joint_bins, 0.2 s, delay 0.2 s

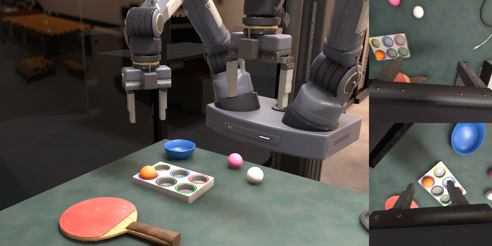R joints -25 48 -5 70 -16 70 -37, 552 -43 158, 0 0 -100, -91 42 0, 65. L joints -8 23 -1 82 -20 78 11, 493 232 248, 0 0 -100, 0 100 0, 110. Torso joints 490. Camera 1083 635 418, -66 -68 -31, -72 70 1

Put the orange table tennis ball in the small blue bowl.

132 142 133 117 124 127 108 151 128 128 128 128 128 128 128 255 128
